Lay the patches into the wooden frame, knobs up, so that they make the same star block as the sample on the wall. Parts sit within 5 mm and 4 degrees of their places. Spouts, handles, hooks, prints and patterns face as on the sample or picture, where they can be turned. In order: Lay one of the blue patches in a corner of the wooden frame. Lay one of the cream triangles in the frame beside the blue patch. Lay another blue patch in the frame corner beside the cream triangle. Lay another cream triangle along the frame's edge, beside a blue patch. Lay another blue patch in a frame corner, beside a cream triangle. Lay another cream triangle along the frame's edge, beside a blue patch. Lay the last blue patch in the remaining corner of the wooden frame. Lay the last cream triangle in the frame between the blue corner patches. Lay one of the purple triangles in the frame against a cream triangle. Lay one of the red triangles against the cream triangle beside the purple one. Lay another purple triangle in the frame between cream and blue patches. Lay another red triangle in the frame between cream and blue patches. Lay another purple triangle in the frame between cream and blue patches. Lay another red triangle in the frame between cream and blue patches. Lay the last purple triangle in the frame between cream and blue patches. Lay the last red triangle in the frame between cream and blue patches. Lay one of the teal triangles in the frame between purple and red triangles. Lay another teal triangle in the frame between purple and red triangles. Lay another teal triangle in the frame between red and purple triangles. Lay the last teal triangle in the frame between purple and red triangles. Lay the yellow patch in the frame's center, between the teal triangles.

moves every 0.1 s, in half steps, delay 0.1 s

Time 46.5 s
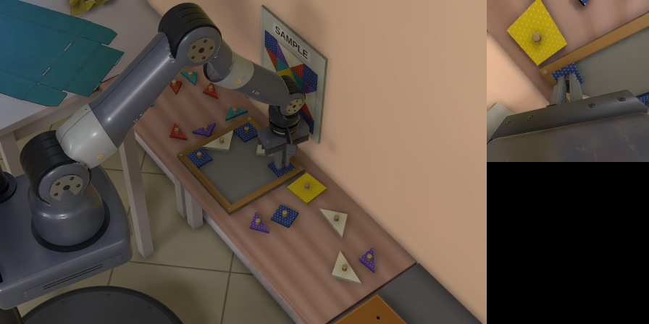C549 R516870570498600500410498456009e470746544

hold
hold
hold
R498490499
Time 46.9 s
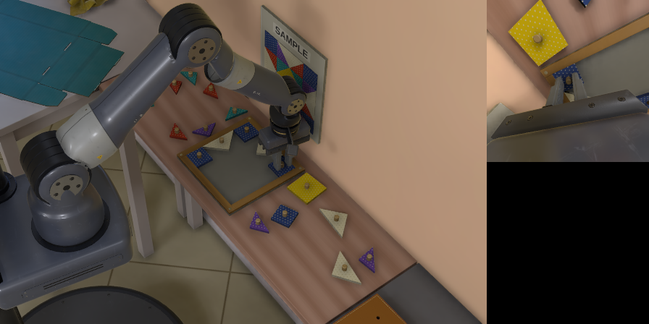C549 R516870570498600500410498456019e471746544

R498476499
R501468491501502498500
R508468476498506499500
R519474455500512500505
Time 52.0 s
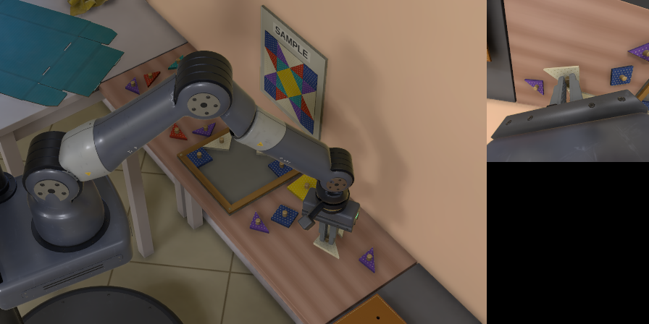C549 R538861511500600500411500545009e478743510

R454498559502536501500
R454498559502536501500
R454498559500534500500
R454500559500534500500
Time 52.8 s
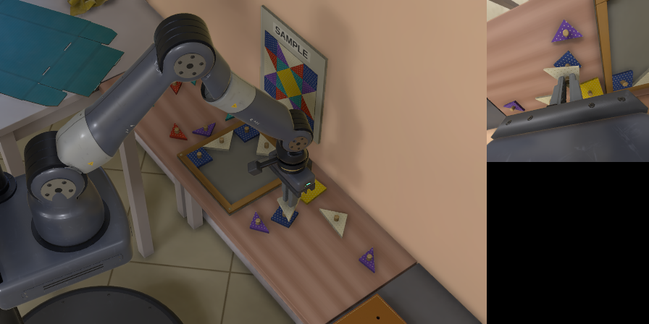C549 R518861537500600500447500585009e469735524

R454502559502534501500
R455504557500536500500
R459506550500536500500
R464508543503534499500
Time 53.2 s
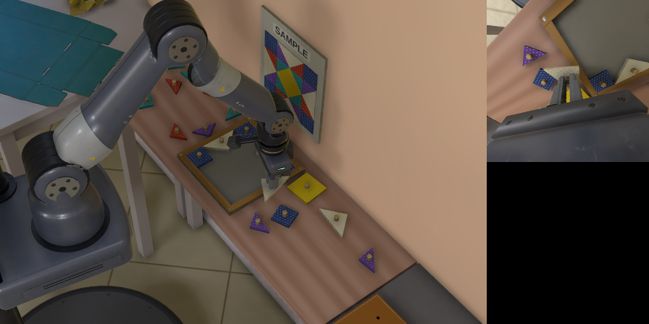C549 R508862550500600500472500596009e465733532

R473508533503528499500
R483506520502522501500
R492502509500512500500
R497500501500504500500
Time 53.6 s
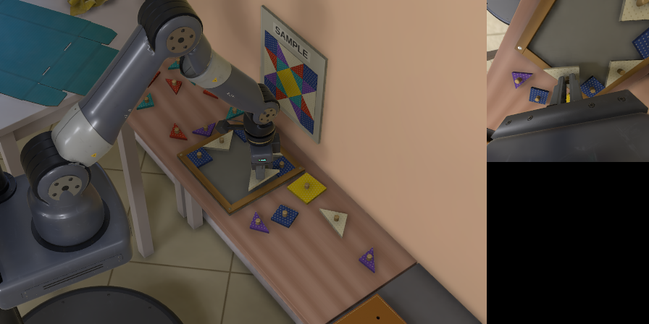C549 R502864558500600501493499600009e463733537

R498498499
hold
R500500500
R500510500
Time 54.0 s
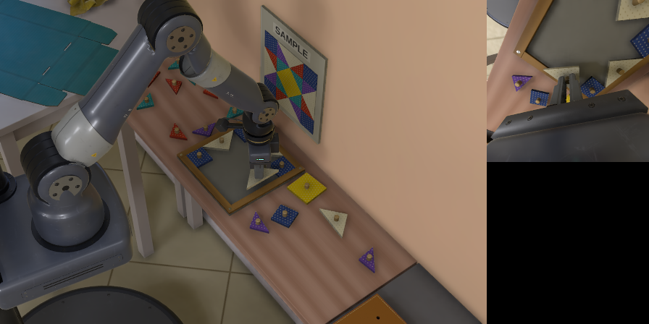C549 R502864558500600501495499600009e463734538

R499518497499500502500
R499520497
R500516500
R500512500
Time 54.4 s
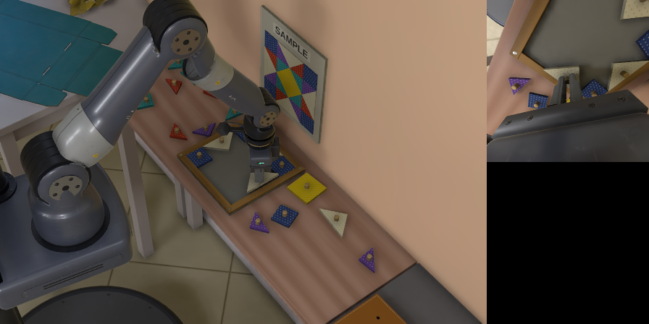C549 R502868558499600500495500600009e464736539

R498510499
R500506496
R502504497
R502500497
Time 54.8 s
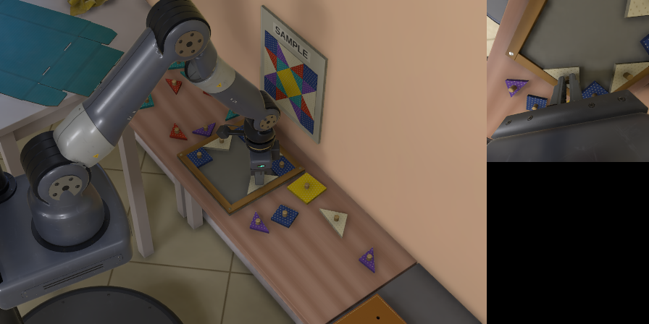C549 R502870558499600500495500600009e466738539

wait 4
R499500497
hold
hold
R499500497500500500510
hold
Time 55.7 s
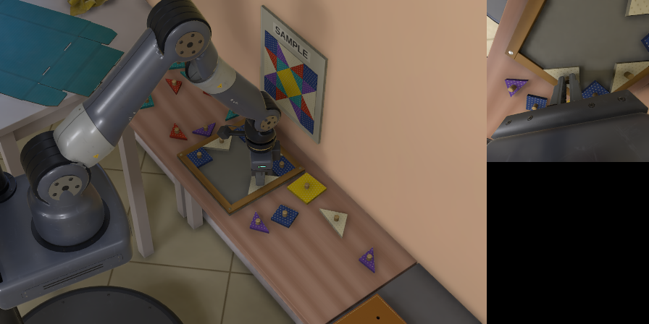C549 R503870558499600500495500600010e466738539

hold
hold
R499490497
R499476497
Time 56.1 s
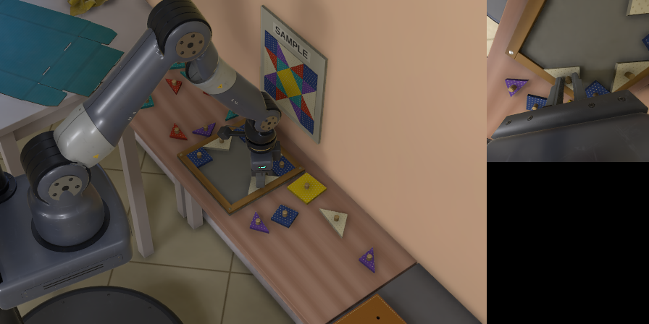C549 R503870558499600500495500600019e466738539

R504468490
R513470475
R526478455500502500505
R537488436
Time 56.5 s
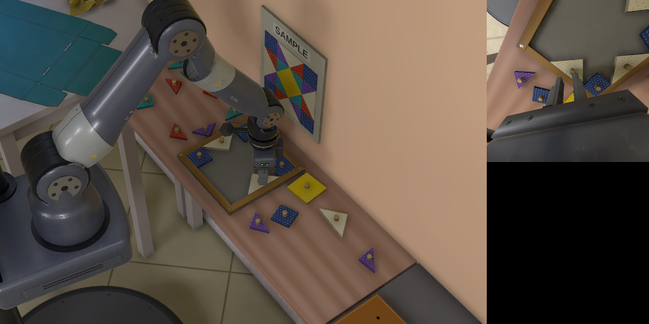C549 R506864553499600500496500600024e465734534

R542496425499502497500
R541502427
R536506438
R525508456
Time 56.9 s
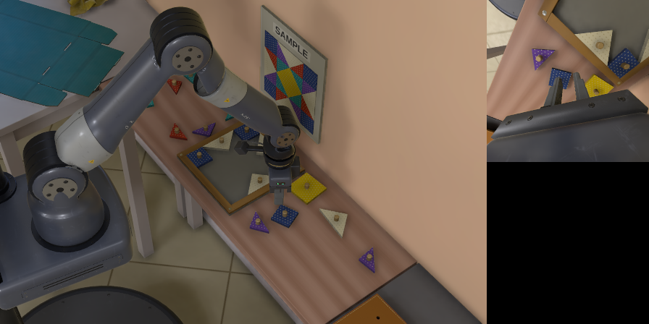C549 R514864539500600500497500600024e468735527

R513504475
hold
R499500497500502500500
hold
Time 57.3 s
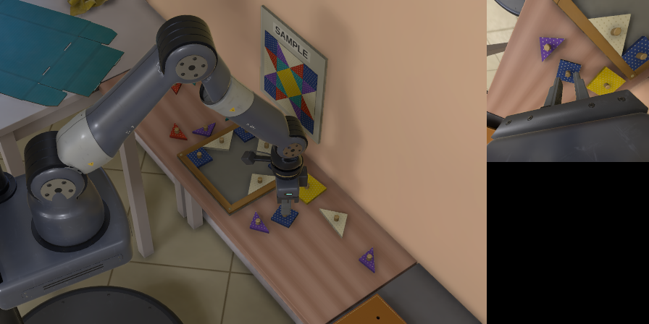C549 R517865534500600500497500600024e470736523

hold
R498514499
R498528499
R498530499
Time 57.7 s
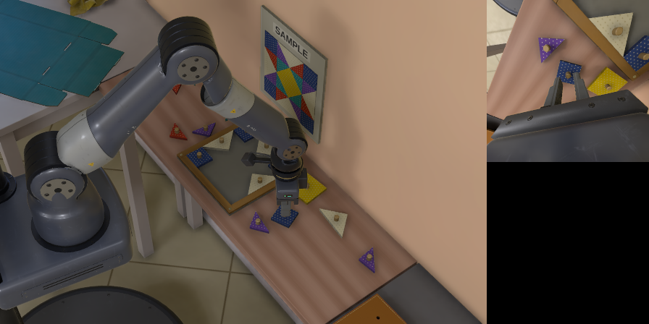C549 R516867534499600500498500600024e471737523

R500524500501500498476
R498514499
R498504499
hold
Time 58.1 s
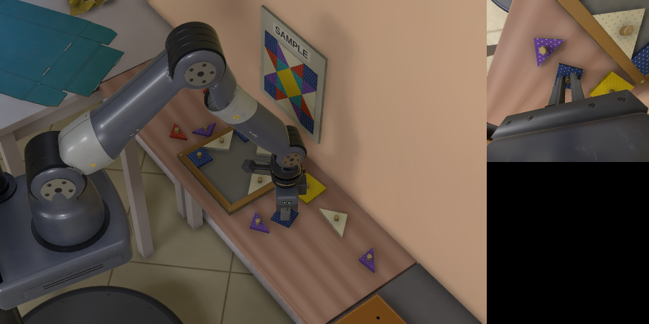C549 R517872534500600501498499600011e474741524

hold
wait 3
R498480499
R497462501500498500500
R492456502500490500500
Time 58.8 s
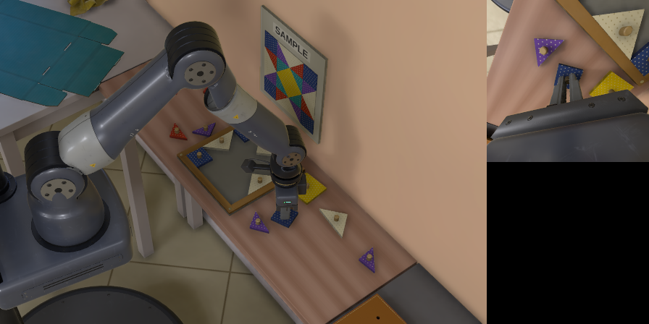C549 R516870534500600501498499600009e473740524

R485464505500482500500
R479472511500472500500
R470482514500466500500
R466490517500464500500
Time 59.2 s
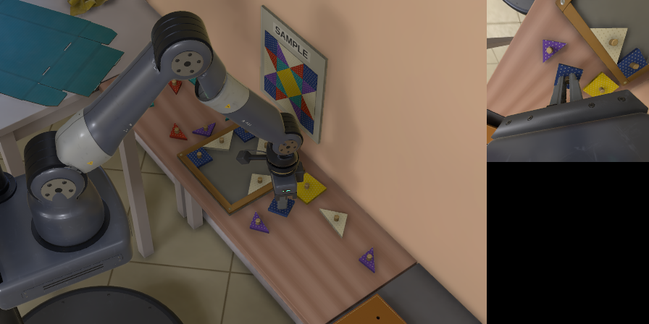C549 R513862536500600501481499598009e467733524

R462494519500462500500
R463498517500464500500
R462498519500464500500
R462500519500464500500
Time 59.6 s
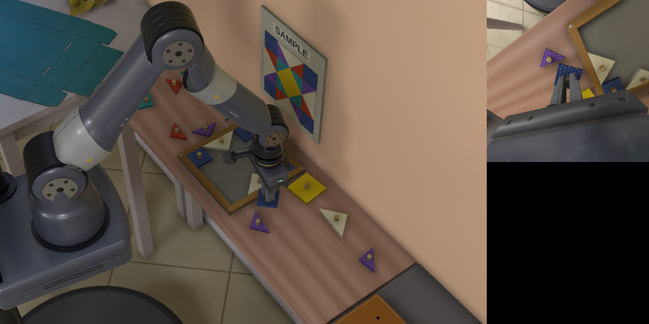C549 R506861540500600501457500590009e464730526

R461500518500462500500
R463500517500464500500
R463500517500464500500
R463502517499464502500
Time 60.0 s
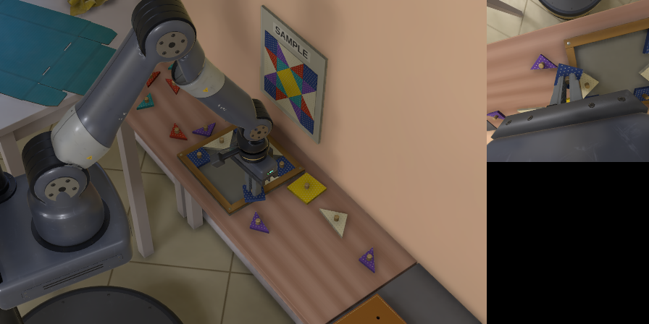C549 R497861545500600500431500573009e459728530

R463504517500462500500
R466506517500462500500
R470508514502466501500
R478508510502470501500
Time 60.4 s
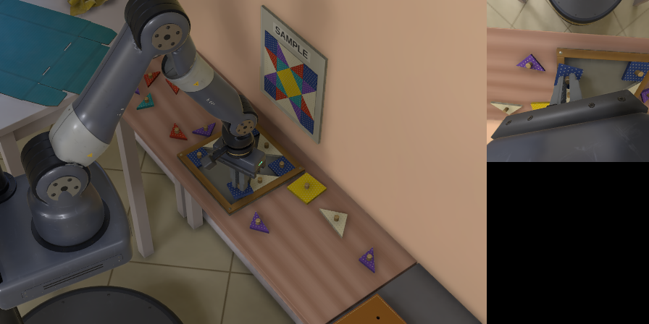C549 R490862548500600500415500553009e458727533

R485506505500476500500
R493504503500488500500
hold
R500498500500500500500
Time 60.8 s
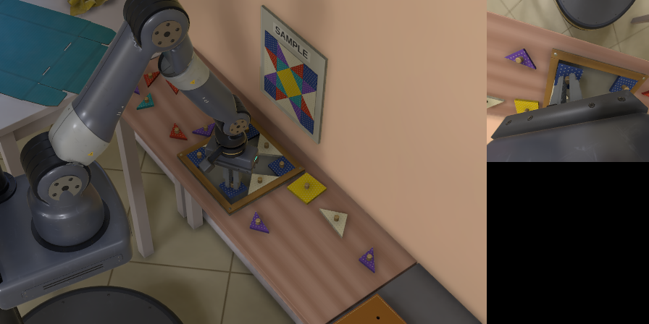C549 R487864550499600501407499537009e457728534

R499498497
R499500497
R499510497
R498518499
R498520499
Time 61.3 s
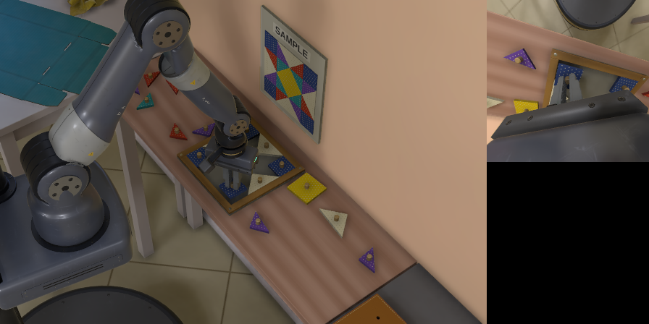C549 R487865550499600500407499537009e458728535

R500516500
R500512500
R499510497
R499508494
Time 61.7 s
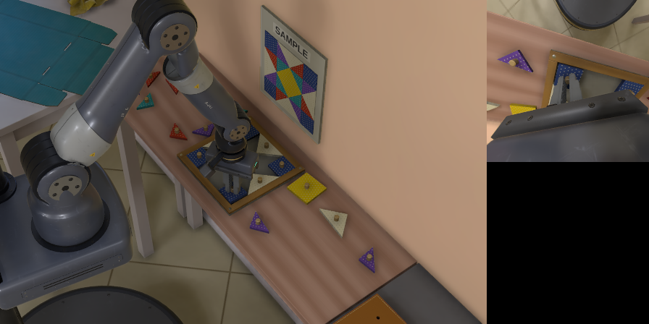C549 R487869550499600500407499538009e461731536

R500504493
R500502493
hold
R498500496500500500500
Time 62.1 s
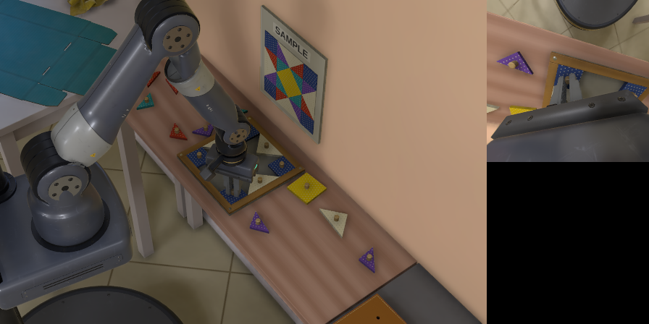C549 R487870549499600501407499537009e462732536

hold
hold
R498500496500500500510
hold
hold
